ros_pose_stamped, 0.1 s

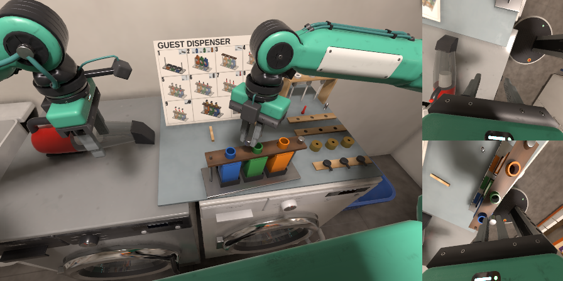R 418 -167 210, -10 8 -99, -74 -67 2, 17. L 443 159 251, 0 0 -100, -100 -3 0, 54. Base. Camera 131 -16 567, 64 -13 -76, -20 -98 0
right_pose: {position: {x: 0.4185, y: -0.1673, z: 0.2105}, orientation: {x: -0.912, y: 0.404, z: 0.061, w: 0.018}}
right_gripper: {position: 0.0171}
left_pose: {position: {x: 0.4431, y: 0.1586, z: 0.2513}, orientation: {x: -0.716, y: 0.698, z: 0.002, w: 0.002}}
left_gripper: {position: 0.0540}
base: {forward: 0.0000, left: 0.0000, turn_left: 0.000}

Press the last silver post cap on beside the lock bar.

right_pose: {position: {x: 0.4234, y: -0.1139, z: 0.2087}, orientation: {x: -0.929, y: 0.364, z: 0.063, w: 0.020}}
right_gripper: {position: 0.0078}
left_pose: {position: {x: 0.4429, y: 0.1589, z: 0.2511}, orientation: {x: -0.716, y: 0.698, z: 0.001, w: 0.001}}
